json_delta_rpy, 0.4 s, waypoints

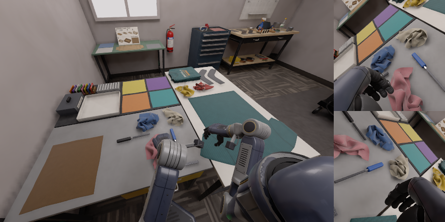R 360 -338 926, 0 0 -100, 90 43 0, 44, tips 15 17 124, 21 75 126, 4 77 125, -12 77 122, -27 80 109. L 348 -85 973, 0 0 -100, -100 1 0, 45, tips 15 -17 124, 21 -76 126, 4 -77 125, -12 -78 122, -27 -80 109. Base. Head -15 45. Camera 110 -23 1479, 68 -18 -71, -26 -97 0

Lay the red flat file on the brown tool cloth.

{"right": {"position": {"x": 74.1, "y": 65.8, "z": -24.7}, "rotation": {"roll": 0.0, "pitch": -0.2, "yaw": 27.9}, "grip": 0.45, "thumb": {"thumb_x": 0.2, "thumb_y": 0.3, "thumb_z": -0.2}, "index": {"index_x": 0.0, "index_y": 0.8, "index_z": -0.2}, "middle": {"middle_x": 0.0, "middle_y": -1.5, "middle_z": -0.4}, "ring": {"ring_x": 0.0, "ring_y": -1.0, "ring_z": 0.0}, "little": {"little_x": 0.0, "little_y": -1.0, "little_z": 0.0}}, "left": {"position": {"x": -9.0, "y": -18.1, "z": -42.4}, "rotation": {"roll": 0.1, "pitch": 0.0, "yaw": -0.5}, "grip": 0.45, "thumb": {"thumb_x": -0.2, "thumb_y": -0.9, "thumb_z": 0.1}, "index": {"index_x": 0.0, "index_y": -0.1, "index_z": 0.0}, "middle": {"middle_x": 0.0, "middle_y": 1.1, "middle_z": 0.0}, "ring": {"ring_x": 0.0, "ring_y": 1.0, "ring_z": 0.0}, "little": {"little_x": 0.0, "little_y": 1.0, "little_z": 0.0}}, "base": {"forward": -0.2, "left": 0.2, "turn_left": 0.0}}
